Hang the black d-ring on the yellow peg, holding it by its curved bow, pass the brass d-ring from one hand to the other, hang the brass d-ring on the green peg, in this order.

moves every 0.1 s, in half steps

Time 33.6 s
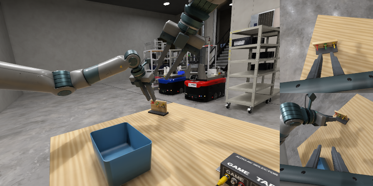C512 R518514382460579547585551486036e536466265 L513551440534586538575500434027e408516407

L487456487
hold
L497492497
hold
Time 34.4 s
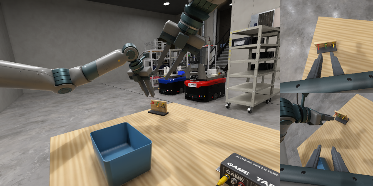C512 R518514382460579547585551486036e536466265 L512546438533586538575500434027e408514408

hold
hold
hold
hold
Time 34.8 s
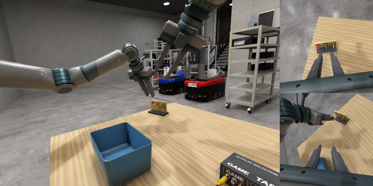C512 R518514382460579547585551486036e536466265 L512546438533586538575500434027e408514408

hold
hold
hold
hold
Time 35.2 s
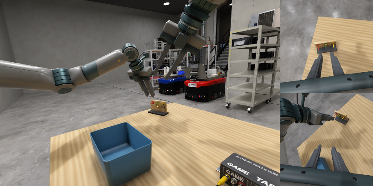C512 R518514382460579547585551486036e536466265 L512546438533586538575500434027e408514408

hold
hold
hold
hold
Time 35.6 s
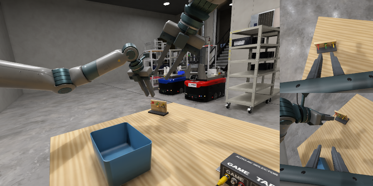C512 R518514382460579547585551486036e536466265 L512546438533586538575500434027e408514408

done
